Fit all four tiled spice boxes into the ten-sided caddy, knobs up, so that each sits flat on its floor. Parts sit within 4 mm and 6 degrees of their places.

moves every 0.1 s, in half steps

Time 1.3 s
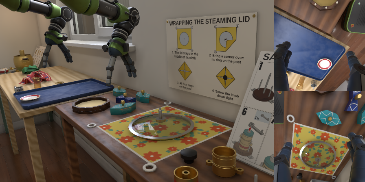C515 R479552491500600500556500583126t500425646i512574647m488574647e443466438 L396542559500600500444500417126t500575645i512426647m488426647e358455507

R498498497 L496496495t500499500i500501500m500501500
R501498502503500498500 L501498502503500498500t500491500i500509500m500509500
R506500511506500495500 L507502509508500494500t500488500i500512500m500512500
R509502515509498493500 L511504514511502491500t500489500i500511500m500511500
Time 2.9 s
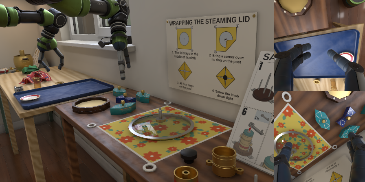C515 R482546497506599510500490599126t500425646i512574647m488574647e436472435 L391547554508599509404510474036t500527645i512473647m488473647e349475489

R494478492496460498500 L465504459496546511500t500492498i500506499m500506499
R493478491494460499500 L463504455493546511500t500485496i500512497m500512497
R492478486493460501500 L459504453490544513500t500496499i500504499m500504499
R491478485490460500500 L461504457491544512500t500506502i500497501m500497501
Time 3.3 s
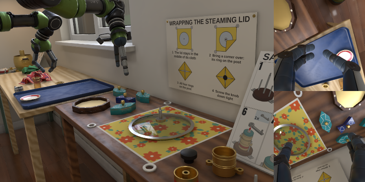C515 R481542495504600508475493597126t500425646i512574647m488574647e433475433 L384548546503600503400503501020t500518643i512481645m488481645e344481481

R489476483491460502500 L465506461493546508500
R487478480490460503500 L471508466496546505500
R488476479488462504500 L475510471498548501500t500502500
R490478480490462503500 L478510474500548500500
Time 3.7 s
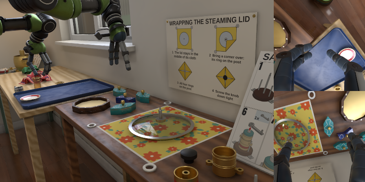C515 R479539492501600502453499588126t500425646i512574647m488574647e430477430 L379550541500600500404500529034t500526646i512475647m488475647e339486473

R493480488494460502500 L476510476500548500500
R495482494497462500500 L479510476501546502500
R498484497500464500500 L479508476501544502500
R499486498500472500500 L482508481500536500500
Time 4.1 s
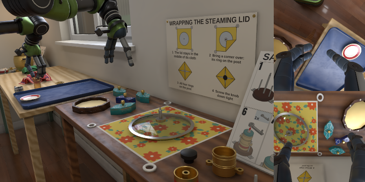C515 R479536491500600500436500577126t500425646i512574647m488574647e428480427 L376552537500600500414500552034t500526645i512475647m488475647e332490465

R499488498500480500500 L486506485500526500500
R499494498500488500500 L491502492502516499500
R499496498
hold
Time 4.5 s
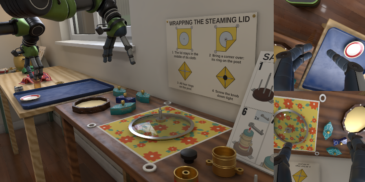C515 R479535491500600500429500570126t500425646i512574647m488574647e427480426 L375553536500600500422500562034t500526645i512475647m488475647e329491462

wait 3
R498498497 L499498496
L498498494
hold
hold
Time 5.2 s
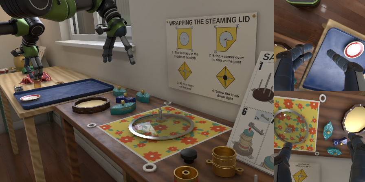C515 R478535491500600500429500570126t500425646i512574647m488574647e427481426 L374552535500600500422500562034t500526645i512475647m488475647e329491461

hold
B500500499
B502501493
B505501482
R500498497 B509502469
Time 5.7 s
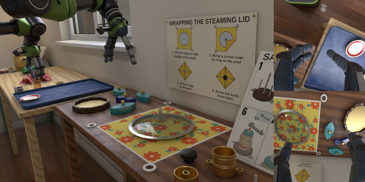C515 R481534488500600500431500572126t500425646i512574647m488574647e428481425 L378552535500600500423500564034t500526645i512475647m488475647e331491463

B512503458
B514504448
L500500500 B516504440
B519504433
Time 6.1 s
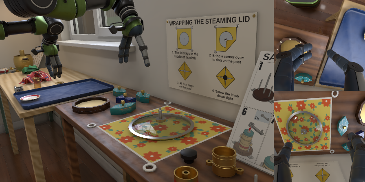C515 R496535473500600500443500582126t500425646i512574647m488574647e433481418 L401553535500600500434500575034t500526645i512475647m488475647e343491470

R497498497 B520505428
B521505425
B521505425
B521505426
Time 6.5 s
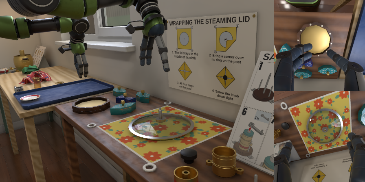C515 R512534446500600500463500593126t500425646i512574647m488574647e439481407 L435553528500600500453500588034t500526645i512475647m488475647e363491478

B519504429
B518504434
L497498497500500500500 B516504441
B514504450
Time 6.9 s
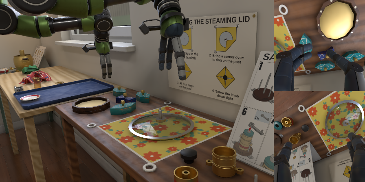C515 R521535422500600500480500598126t500425646i512574647m488574647e442481396 L460553517500600500469500595034t500526645i512475647m488475647e382491481

B511503461
B508502472
B504501483
hold
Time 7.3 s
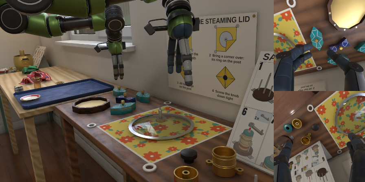C515 R525535407500600500491500600126t500425646i512574647m488574647e443481391 L475553508500600500480500598034t500526645i512475647m488475647e391491481

hold
hold
hold
hold
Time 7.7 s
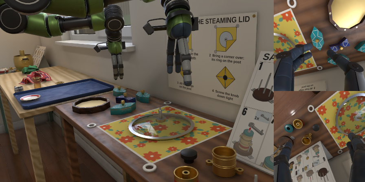C515 R524534406500600500491500600126t500425646i512574647m488574647e443481391 L474552508500600500481500598034t500526645i512475647m488475647e391491481

L500500500
R498506500e502506500 L498506500e502506500
R496518499e502518500 L496518499e502520500
R496536499e502534500 L496536499e504536501
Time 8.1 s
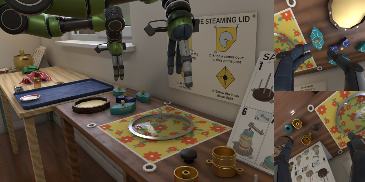C515 R524536407500600500491500600126t500425646i512574647m488574647e443482391 L474554508500600500480500598034t500526645i512475647m488475647e391492481

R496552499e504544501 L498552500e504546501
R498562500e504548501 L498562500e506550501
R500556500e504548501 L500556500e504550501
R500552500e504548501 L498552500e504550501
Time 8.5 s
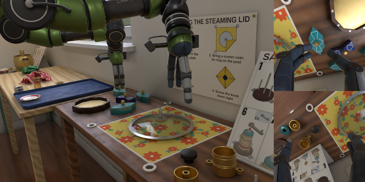C515 R524546407500600500491500600126t500425646i512574647m488574647e443490391 L474564508500600500481500598034t500526645i512475647m488475647e392500481

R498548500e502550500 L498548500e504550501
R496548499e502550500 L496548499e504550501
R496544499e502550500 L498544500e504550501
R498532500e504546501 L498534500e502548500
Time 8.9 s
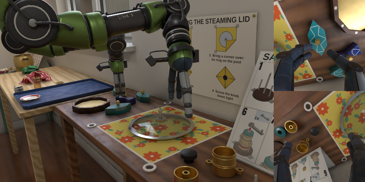C515 R524555407500600500491500600126t500425646i512574647m488574647e443499391 L474573508500600500480500598034t500526645i512475647m488475647e391509481

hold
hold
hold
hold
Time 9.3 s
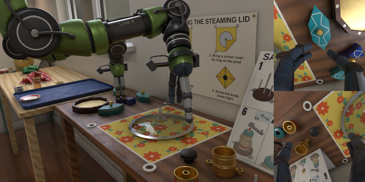C515 R524557407500600500491500600126t500425646i512574647m488574647e443503391 L474575508500600500480500598034t500526645i512475647m488475647e391513481

L475500493500508500500
L453498488500516500500
L442498486500520500500
L446498487500518500500
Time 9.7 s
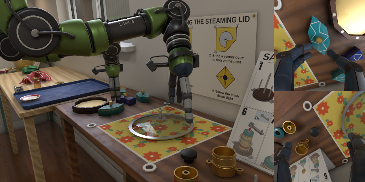C515 R524557407500600500491500600126t500425646i512574647m488574647e443503391 L468575507500600500488500599034t500526645i512475647m488475647e384515480

L463498490500512500500
hold
hold
hold
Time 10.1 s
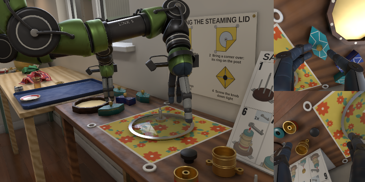C515 R524557407500600500491500600126t500425646i512574647m488574647e443503391 L464575505500600500493500600034t500526645i512475647m488475647e379515480

hold
L498508500t500496500i500504500m500504500
L498518500t500495500i500505500m500505500
L498526500i500505500m500505500
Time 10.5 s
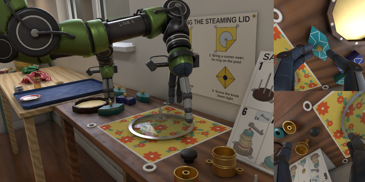C515 R524557407500600500491500600126t500425646i512574647m488574647e443503391 L464576505500600500493500600028t500523645i512478647m488478647e379515480

L500530500t500495500i500505500m500505500
L500526500t500495500i500505500m500505500
L500518500t500495500i500505500m500505500
L498510500t500495500i500505500m500505500
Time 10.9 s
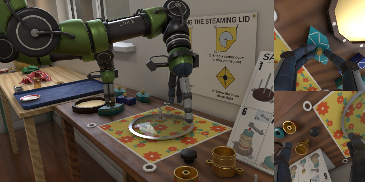C515 R524557407500600500491500600126t500425646i512574647m488574647e443503391 L464581505500600500493500600017t500518645i512483647m488483647e380515480

Lt500495500i500505500m500505500
Lt500501500i500505500m500505500
Lt500502500i500506500m500506500
Li500501500m500506500
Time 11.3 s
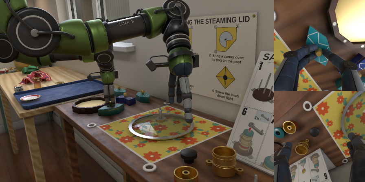C515 R524557407500600500491500600126t500425646i512574647m488574647e443503391 L464581505500600500493500600011t500516646i512488647m488489647e380515480

Lm500506500
Lt500499499i500502499m500502499
Lt500493498i500506498m500504498
Lt500491497i500508497m500506497
L498498500m500505497
